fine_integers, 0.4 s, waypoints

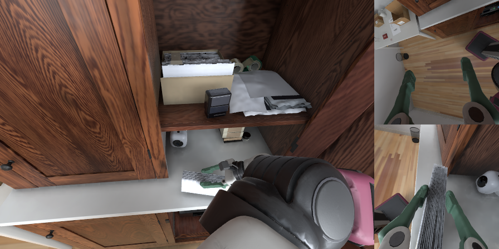R 233 -320 126, 69 44 -58, 53 -85 -1, 36. L 250 287 572, 44 1 -90, -62 -73 -31, 100. Camera 103 -63 682, 46 -54 -70, -76 -65 0
23316,-32042,12565,-24856,-7023,-12737,3598,24979,28658,57246,-26994,10701,-6132,10000

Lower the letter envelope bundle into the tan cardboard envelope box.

25642,-20364,19045,-20462,-11244,-11625,2332,24994,28695,57238,-26998,10702,-6132,10000
